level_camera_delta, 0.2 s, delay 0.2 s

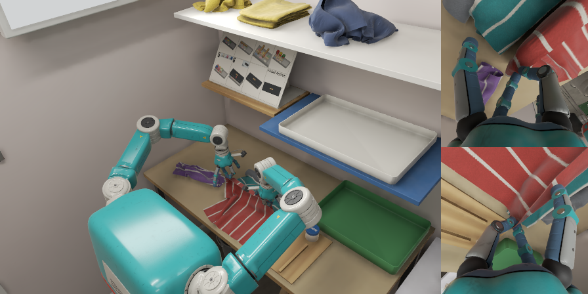R 111 1051 1032, 8 98 17, 73 -18 66, 0, tips 0 -5 125, 75 0 122, 0 3 127, -75 0 122. L -60 1049 1212, 7 100 -2, 71 -7 -71, 0, tips 0 18 122, 75 0 122, 0 6 122, -75 0 122. Base. Camera 1153, -5 59 80, 100 8 0

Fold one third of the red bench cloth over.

R503526502506501490500t500521485i501500500m500468478r500500500 L501526502504500499500t500486492i500500500m500519485r499500500 B500500500
